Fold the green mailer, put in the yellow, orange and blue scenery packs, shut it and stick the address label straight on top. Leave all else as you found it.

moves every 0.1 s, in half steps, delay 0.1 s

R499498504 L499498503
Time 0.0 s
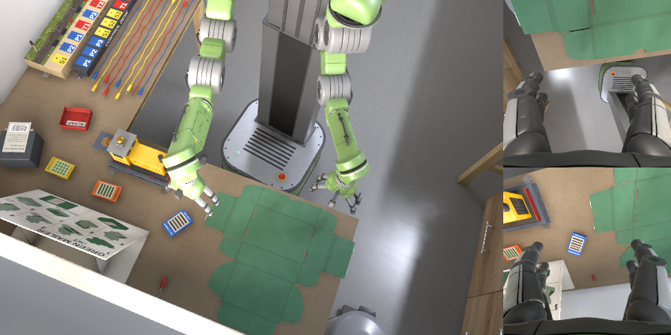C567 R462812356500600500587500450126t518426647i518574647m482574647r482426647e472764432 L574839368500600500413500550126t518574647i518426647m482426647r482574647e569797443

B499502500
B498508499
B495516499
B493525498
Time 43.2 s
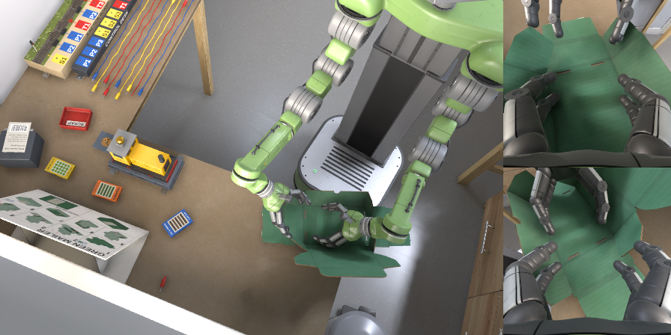C567 R544850353567566467452505412110t519448647i518574641m482551647r482449647e547812435 L566857349429567522530501595091t518553647i518446646m482446646r482562646e649826400

R458534536499496503500i500449503 Lr500482502
R423520545497498503500i500484501 Lm500502501r500481502
R400508553497504503500i500515501 Lr500481502
R403508561501506502500i500522501 Lr500481502
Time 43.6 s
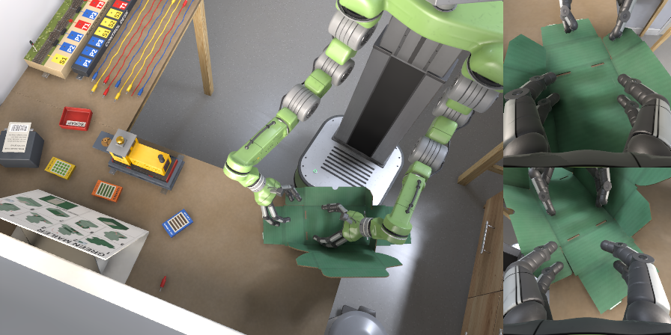C567 R534854360565567464452500413066t519448647i518530647m482551647r482452647e545814439 L566857348428566522530501595091t518553647i518446646m482447647r482559646e649826400

R428510577501504502500i500517499r500495499 Lr500481501
R464504583 Lr500480501
R513502572r500499500 Lr500480501
R549498546
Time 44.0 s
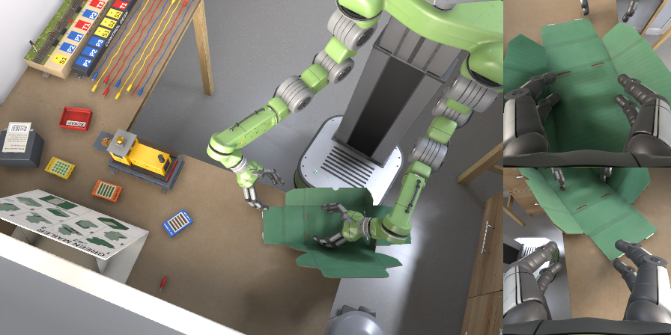C567 R522856376564567461449499414086t519448647i518550647m482551647r482448646e541814447 L566857348429567522530500595091t518553647i518446646m482446647r482555646e649826400

R554500502500500500500e538520518
R539498460496498501500r500501500e516518490 Lr500482501e501510502
R516494433494498502500
R503490425491498503500
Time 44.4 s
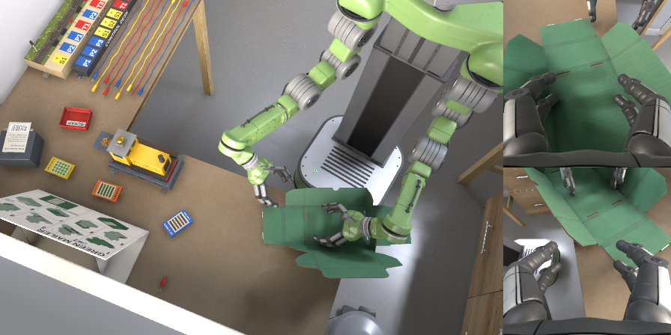C567 R531855374563567461449497414087t519448647i518551646m482551647r482448647e548818451 L566856349429566522530500595091t518553647i518446646m482445647r482553646e648827400

R515492429491494503500 Lm500503501
R542494438492490503500 Lr500484501
R563494452495488504500
R564498466495488504500t500502500
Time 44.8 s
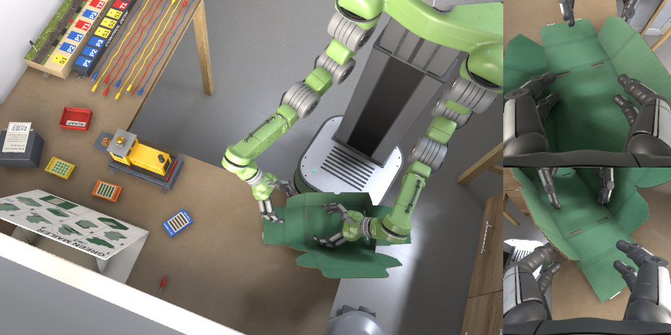C567 R534854362564566460453492412088t518447646i518551646m482551647r482448646e546816443 L566856348429567522530500595091t518553647i518446646m482446647r482553646e648827400

R519500489500496500500
R466502512505506496500
R434504524509510495500
R431506527509510497500t500503500 Lm500503500r500485501
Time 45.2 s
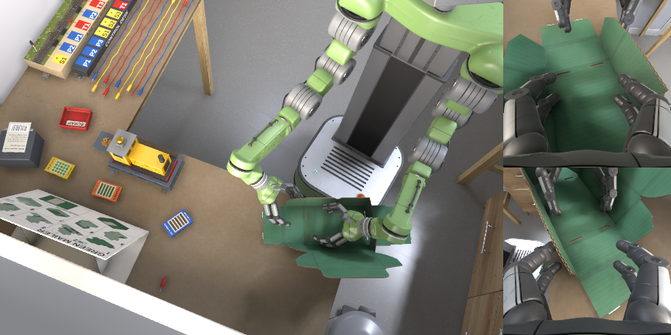C567 R537853360565566462455493411088t518448646i518551646m482551647r482448646e547816441 L566856348429566522530500595091t518553647i518446646m482446647r482553647e648827400

R430504525509510497500
R437502525509510497500
R459502515t500499500 Lm500504501r500485502
Lr500486502
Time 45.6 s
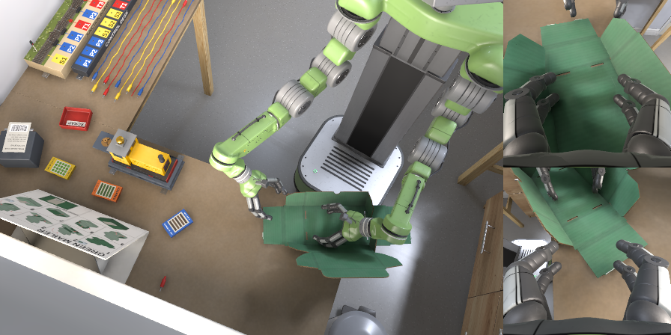C567 R523854365564567462449500414085t518450646i518551646m482551647r482448646e540812441 L566856348429566523530500595091t518553647i518446646m482446646r482553647e648826400

hold
R502500499
R501500496
R502500470500488500500 Lr500486501
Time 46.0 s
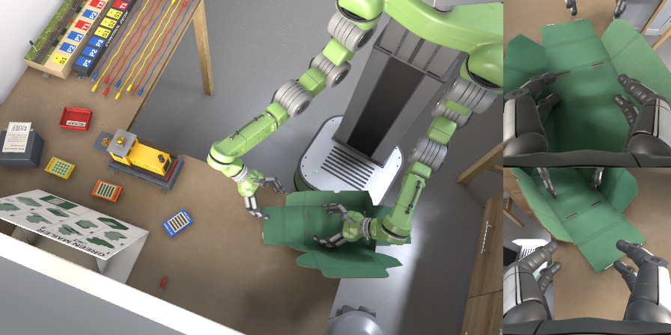C567 R523854366564567462449500414086t518449646i518551646m482551647r482448646e539811441 L566856348429566523530500595091t518553647i518446646m482447647r482553647e648826400

R504498441500478500500
R504496428500474500500
R503498433501476502500
R512500445501480502500
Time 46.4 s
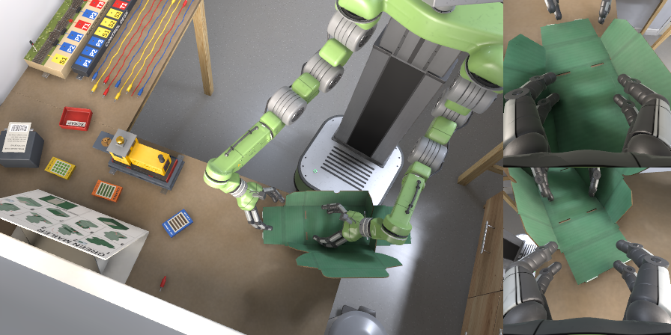C567 R523854357569566470460500408086t518449646i518551646m482551647r482448646e533804430 L566856348429567523530500595091t518553647i518446646m482446647r482553647e648826400

R527506463501486502500 Lr500486500
R533516480498492501500 L501520504
R524524491 L501516504
R513522500500502500500 L497514503499502498500
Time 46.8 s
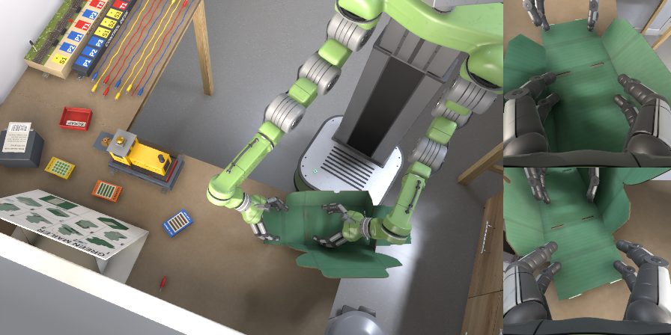C567 R528856348571567479471500404086t518449646i518551646m482551647r482448646e531798420 L566856348429566523530500595091t518553647i518446646m482446647r482553647e648826400

R498512511501508502500 L492514503499506498500
R491512522500512500500 L487514505500512500500r500490501
R484512531500516500500 L481514505500518500500
R479512537500518500500e514546550 L473514508500522500500r500492501
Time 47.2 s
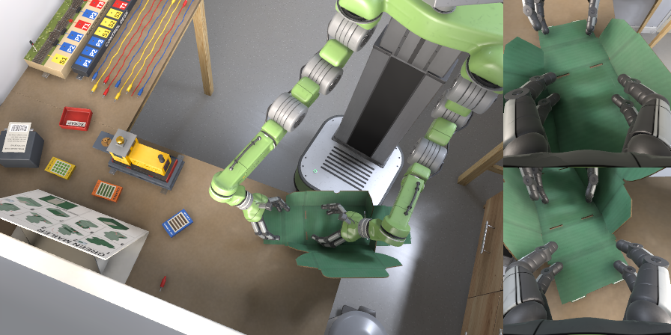C567 R528856350570567474466500406086t518449646i518551646m482552647r482452646e533802423 L566856349430567526535500594091t518553647i518446646m482447647r482550647e647826399

R476512545500522500500r500495501e518554557 L467514510500524500500r500493501
R477512549500524500500r500494501 L466514512500526500500m500501500r500495501
R478512551500526500500 L468514512500526500500r500496501
R483510547502524499500r500499499 L470514511500526500500m500499500r500498501
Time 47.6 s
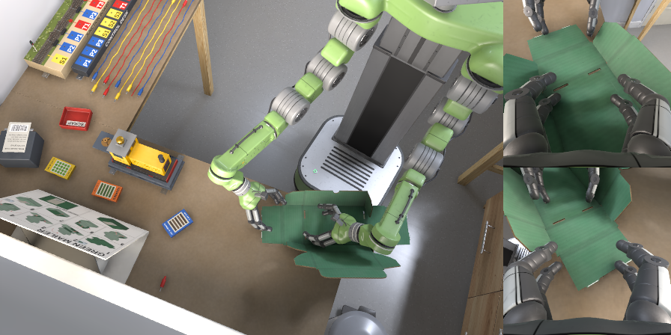C567 R524857356565567464453499412087t518448646i518551646m482553646r482449647e536811434 L561856350435567536548500588091t518553647i518446646m482449647r482548647e642822392

R485508541504522499500m500497500 L474514509500522500500r500499501
R489508534502518499500m500499500 L478514510500520500500r500499501
R491506527500514500500 L483514511498516501500m500498500r500499501
R495506521500510500500 L488508509r500500501
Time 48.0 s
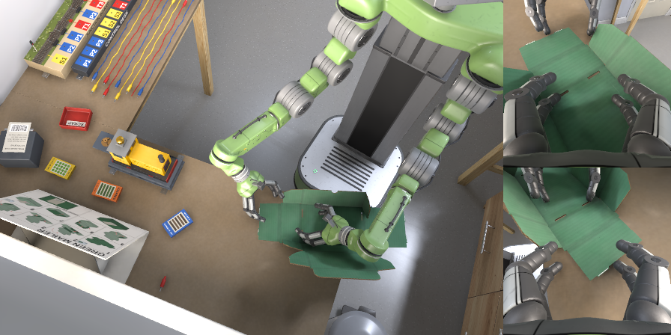C567 R521857364558567454438500421087t518449646i518551646m482551647r482450646e541817444 L555857351442567547562499578091t518553647i518446646m482449646r482550647e636817386

Rr500497500 L502494506498498501500m500497500r500501501
R500506506500502500500r500496500 L513488502499488503500
L526488497499478503500r500502500e534526530
Rm500501500r500497501 L536494493499470503500r500503499
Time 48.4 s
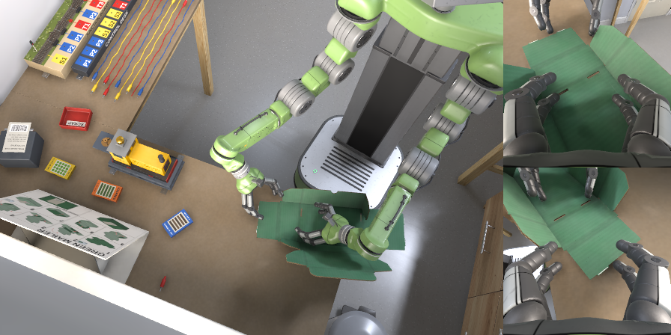C567 R520857366557567452435500424087t518448646i518551646m482551647r482449646e542818447 L556855351441567544559499580091t518553647i518446646m482446647r482551648e636817386

Rr500496501 L540496492500466500500
L537498491500468500500
R502506506 L533506492500472500500
Rr500495500 L526514495500478500500
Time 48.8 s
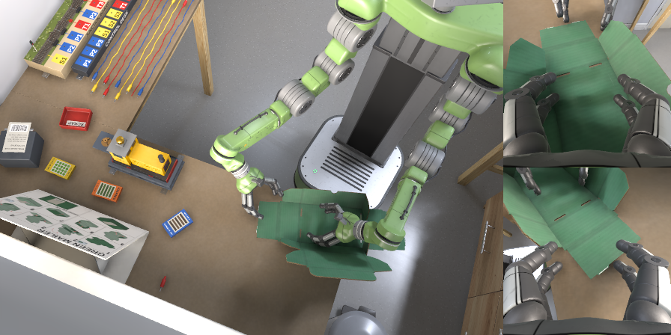C567 R520857366557567452435500424087t518448646i518551646m482551647r482450647e542819447 L564855349432567529540500592091t518553647i518446646m482446647r482553647e644823395

L515522499
Rr500494500 L504524501
L503520501500500500500
Rr500495499
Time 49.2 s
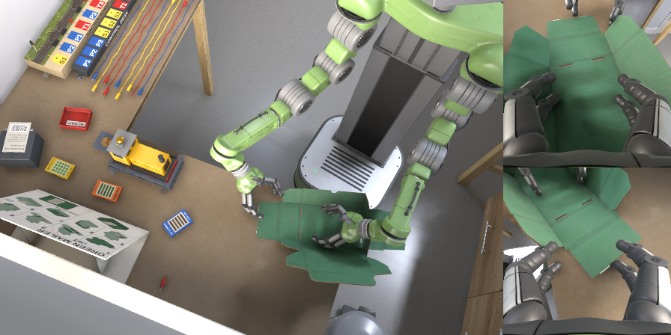C567 R520857366557567452435500424087t518449646i518551646m482551647r482449647e542819447 L566857348429566524532500595091t518553647i518446646m482447646r482555646e648826399

hold
Lr500499501
R497498497 L503518503497500499500r500498501
R490484489 L503516503494500500500
R492474471503496501500r500499500 L501512504490502502500
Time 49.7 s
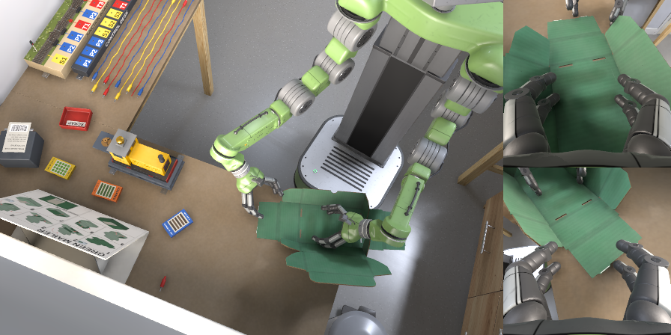C567 R520857366557567452435500424087t518449646i518551646m482551647r482446646e542818447 L566857348429566524532500595091t518553647i518446646m482447646r482555646e648826399

R508476450507492502500r500503500 L502510506486502503500
R523484434511488502500 L504508505486502503500
R529488428512488504500r500503500 L504508505485500505500r500496502
R530490425512488504500 L503508503487500505500
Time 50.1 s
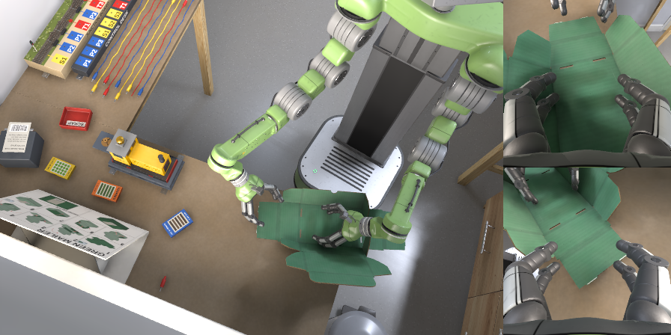C567 R521853357559569458440503420087t518449646i518551646m482551647r482447646e538812438 L566856348428566520532506595091t518553647i518446646m482446646r482555646e649827401

R531492427511488502500
R526502442510490503500 L501512502494502500500r500495501
R514520469505494502500
R504528501 Lr500494501
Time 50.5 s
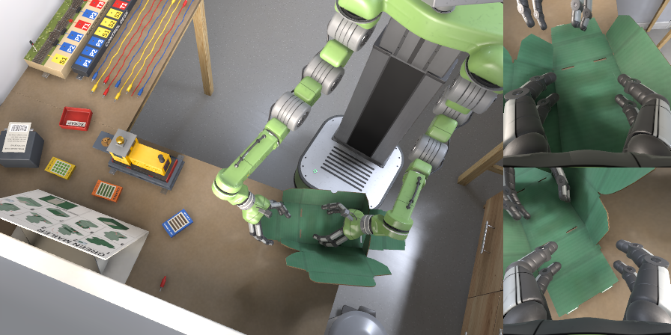C567 R526852343561573470447509416087t518449646i518551646m482551647r482448646e536801423 L566855348427566517531510594091t518553647i518446646m482446646r482556647e650827403

R497518527
R493504539498504501500 Lr500493501
R490500542 L501512504r500492501
R487500541499504498500
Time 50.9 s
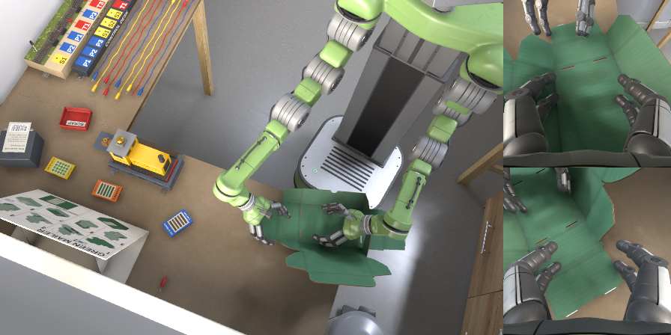C567 R526856346561574470447509416087t518449646i518551646m482552647r482448646e536804425 L566855348427566517532510594091t518553647i518446646m482446646r482556646e650827403

R487500545
R489500546501504497500m500497500 Lr500494501
R491500546501504497500
R495500538m500495500
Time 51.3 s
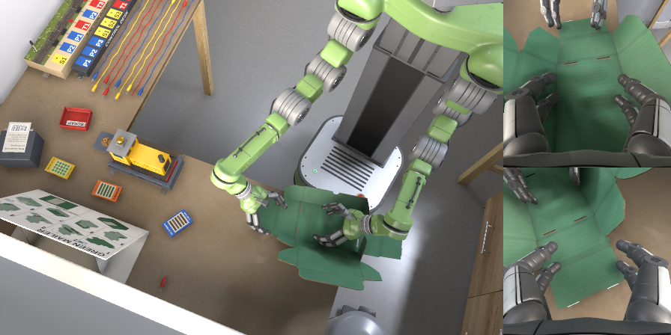C567 R524856355560573468445509417087t518449646i518551646m482555646r482448646e537807432 L566855348427566517532510594091t518553647i518446646m482446646r482553646e650827403

R496500531501502497500m500493500
R499500522
R500500513m500492501 Lr500495502
Rm500491501
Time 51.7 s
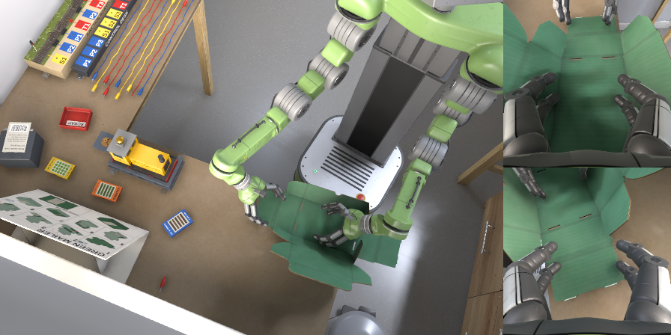C567 R522856361561572467444510418087t518449646i518551646m482555646r482448646e538809437 L566855348427566517532510594091t518553647i518446646m482446647r482553646e650827403

Rm500490501
Rm500489501
R499498492499500498500m500489501 L501508504r500494501
R493490475497500499500m500488501 L506496504498500501500
R489488457495502498500 L512492504502498499500
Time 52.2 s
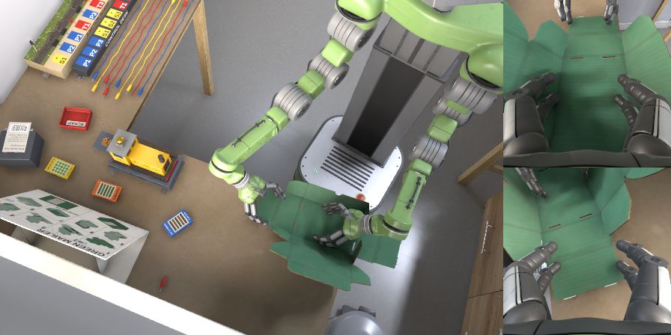C567 R522856361561572467444510418087t518449646i518551646m482553646r482448646e538809437 L566855348427566517532510594091t518553647i518446646m482446646r482553647e650827403

R489494440490502497500m500498500 L521494499509494497500r500498500
R502502440489502498500m500505500 L525502498513494495500r500503499
R523502451m500507499 L523512498513494495500r500505499
R544502467 L517518500508496497500
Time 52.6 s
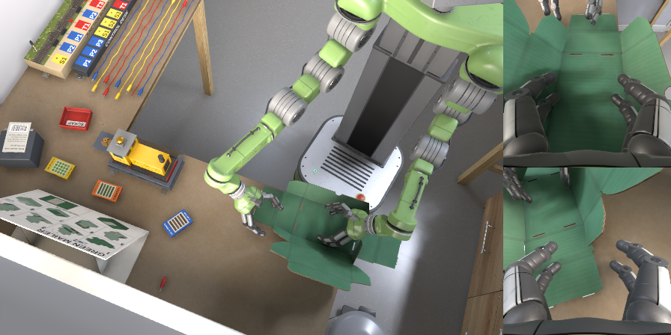C567 R520855350562569463443507418087t518448646i518551646m482546647r482448646e534806430 L570855348428567519529504596091t518553647i518446646m482446647r482549648e651826403

R556504478498500501500m500503500 L511522500504498499500
R552502496497498499500e530526506 L505520502
R532498523497494499500e521526518 L503520503
R516496545500490500500 Lm500501500r500501500
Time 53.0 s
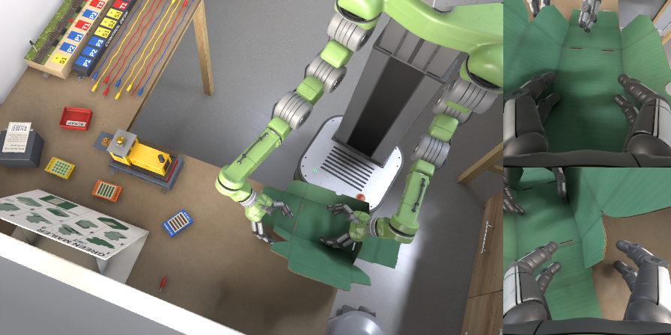C567 R529856345562568462443505418087t518448646i518551646m482552646r482448646e539809429 L571856348428566520527500596091t518553647i518446646m482446646r482553647e651827403

R513490555502488499500
R525490553503486497500
R544488539503482497500
R559492521505480496500 Lm500500501
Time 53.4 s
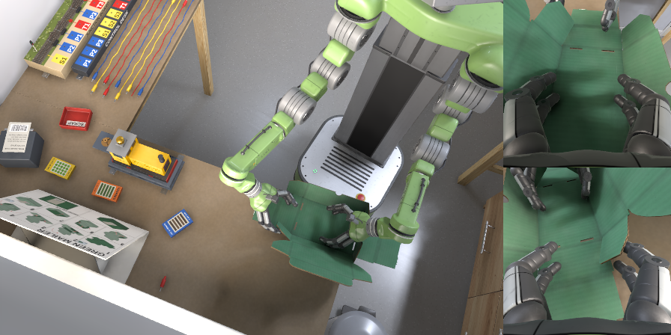C567 R533854354565568466449505414088t518448646i518552646m482552647r482448646e543812435 L571857348428566520527500596091t518553647i518446646m482446646r482553646e651827403

R567496497507482495500i500498501
R563500481505486496500i500497501 Lm500501501r500501501
R557502475503490497500
R549502476
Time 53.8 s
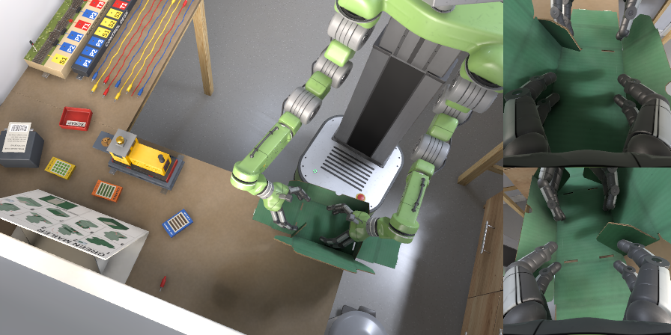C567 R546853357570567477460510409088t518449646i518552647m482552647r482448646e547810434 L571857348428566520526500596091t518553647i518446646m482446646r482553646e651827403

R543502478
R534502483
R518502491
Ri500501500
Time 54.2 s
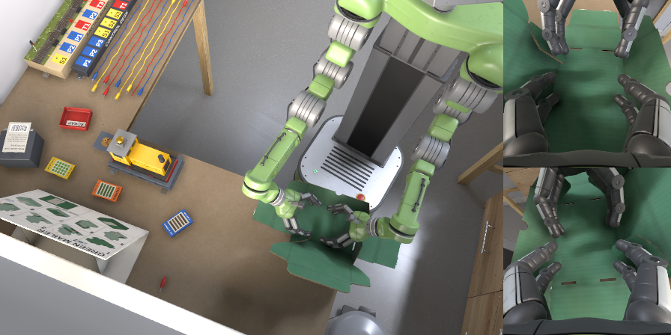C567 R554853353571567479462511408086t518449646i518550647m482551647r482448646e550811432 L571856347428566520527500596091t518553647i518446646m482447647r482553647e651827403

hold
Lm500500501
Lr500502500
hold
R500500500
hold
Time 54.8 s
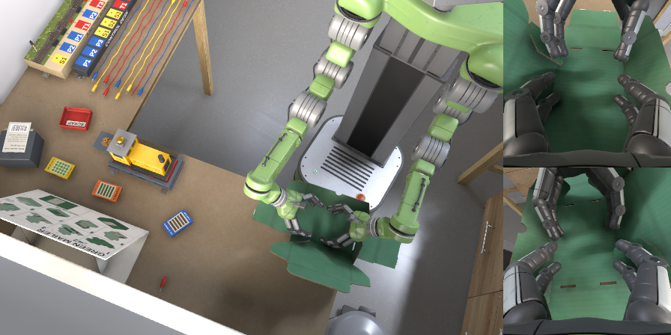C567 R555854352571567478462510408086t518448646i518551647m482551647r482448646e551811432 L571856347428566520526500596091t518553647i518446646m482447647r482553647e651827403

Rm500501499
Rm500502499
hold
hold
R460502519492504503500 Lm500499500
